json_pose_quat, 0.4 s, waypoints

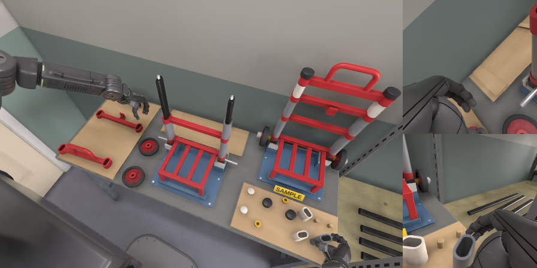R 450 -541 85, 45 34 -82, 62 -79 2, 53, tips 13 6 105, 20 73 106, 5 72 105, -8 34 56, -18 33 50. L 549 271 188, -21 -7 -97, -98 2 21, 31, tips 13 -17 104, 20 -61 106, 6 -61 105, -9 -34 55, -18 -33 50. Base. Camera 154 -222 890, 50 26 -83, 46 -89 0
{"right": {"position": [0.450, -0.541, 0.085], "rotation": [0.090, -0.901, -0.315, -0.283], "gripper": 0.053, "thumb": [0.013, 0.006, 0.105], "index": [0.020, 0.073, 0.106], "middle": [0.005, 0.072, 0.105], "ring": [-0.008, 0.034, 0.056], "little": [-0.018, 0.033, 0.050]}, "left": {"position": [0.549, 0.271, 0.188], "rotation": [0.102, 0.698, -0.707, -0.051], "gripper": 0.031, "thumb": [0.013, -0.017, 0.104], "index": [0.020, -0.061, 0.106], "middle": [0.006, -0.061, 0.105], "ring": [-0.009, -0.034, 0.055], "little": [-0.018, -0.033, 0.050]}, "base": [0.000, 0.000, 0.000]}

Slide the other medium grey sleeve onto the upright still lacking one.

{"right": {"position": [0.451, -0.541, 0.083], "gripper": 0.040, "thumb": [0.013, 0.014, 0.105], "index": [0.020, 0.067, 0.106], "middle": [0.005, 0.063, 0.105], "little": [-0.017, 0.033, 0.050]}, "left": {"thumb": [0.013, -0.016, 0.104], "index": [0.020, -0.062, 0.105], "ring": [-0.009, -0.034, 0.056], "little": [-0.018, -0.033, 0.049]}}
